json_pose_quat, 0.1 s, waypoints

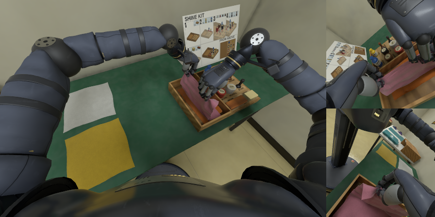R 412 -206 145, -3 4 -100, -41 91 5, 0, tips 18 48 121, 23 59 126, 5 53 124, -13 50 122, -28 52 109. L 552 -145 139, 1 -2 -100, -41 91 -3, 0, tips 16 -49 120, 23 -58 126, 4 -55 125, -13 -49 122, -27 -51 110. Base. Head -3 57. Camera 120 -4 526, 54 -3 -84, -5 -100 0
{"right": {"position": [0.412, -0.206, 0.145], "rotation": [0.008, 0.208, -0.978, -0.024], "gripper": 0.000, "thumb": [0.018, 0.048, 0.121], "index": [0.023, 0.059, 0.126], "middle": [0.005, 0.053, 0.124], "ring": [-0.013, 0.050, 0.122], "little": [-0.028, 0.052, 0.109]}, "left": {"position": [0.552, -0.145, 0.139], "rotation": [0.004, -0.208, 0.978, -0.014], "gripper": 0.000, "thumb": [0.016, -0.049, 0.120], "index": [0.023, -0.058, 0.126], "middle": [0.004, -0.055, 0.125], "ring": [-0.013, -0.049, 0.122], "little": [-0.027, -0.051, 0.110]}, "base": [0.000, 0.000, 0.000], "head": [-0.051, 1.002]}

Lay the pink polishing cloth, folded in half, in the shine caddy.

{"right": {"position": [0.402, -0.183, 0.123], "rotation": [0.005, 0.208, -0.978, -0.018], "thumb": [0.021, 0.079, 0.100], "index": [0.019, 0.032, 0.113], "middle": [0.005, 0.043, 0.119]}, "left": {"position": [0.543, -0.122, 0.118], "rotation": [0.005, -0.208, 0.978, -0.022], "thumb": [0.021, -0.079, 0.100], "index": [0.019, -0.032, 0.113], "middle": [0.005, -0.042, 0.119], "little": [-0.027, -0.052, 0.109]}, "head": [-0.070, 0.983]}
